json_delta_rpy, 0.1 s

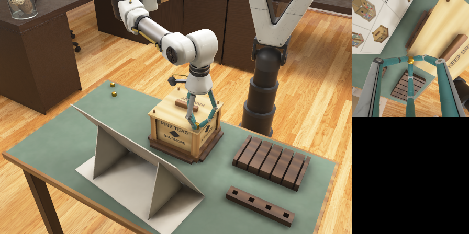R 460 -139 962, 0 0 -100, -99 12 0, 15, tips 0 -13 198, 13 8 199, -11 7 199. Base. Camera 1285 149 1691, -71 -32 -62, -41 91 0

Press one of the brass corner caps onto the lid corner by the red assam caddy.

{"arm": {"position": {"x": -0.4, "y": 0.4, "z": -2.7}, "grip": 0.07}}
